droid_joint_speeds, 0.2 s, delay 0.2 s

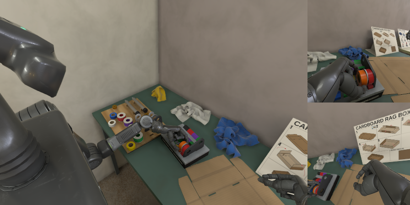R joints 30 45 -16 96 74 -68 49, 520 -237 209, -5 78 -62, 95 -14 -26, 3, tips 15 33 124, 16 60 125, 6 44 74, -10 40 66, -21 39 60. L joints 10 12 -4 94 60 -55 -2, 494 101 76, 5 -73 -69, -97 14 -22, 29, tips 16 -17 124, 15 -76 126, 7 -45 62, -10 -43 56, -22 -42 51. Torso joints 380. Base. Camera 71 -235 741, 48 64 -60, 79 -61 -3

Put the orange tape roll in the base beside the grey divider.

[0.00, 0.00, 0.00, 0.00, 0.00, 0.00, 0.00, 0.96, 0.000, 0.000, 0.000, 0.000, 0.000, 0.000, 0.000, 0.000, 0.000, 0.000, 0.000, 0.000, 0.000, 0.000, 0.000, 0.02, 0.01, 0.00, 0.02, -0.01, -0.02, 0.03, 0.65, 0.000, 0.010, 0.000, -0.001, -0.013, 0.000, 0.000, 0.000, 0.000, 0.000, 0.000, 0.000, 0.000, 0.000, 0.000, 0.000, 0.000, 0.000, 0.00]
